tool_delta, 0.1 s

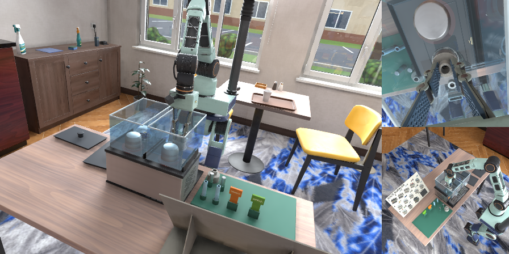R 10 462 865, 1 100 -1, -93 1 37, 24. Base. Camera 691, 5 44 90, 99 -11 0

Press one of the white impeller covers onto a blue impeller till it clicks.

R500500515500499500476 B500500500
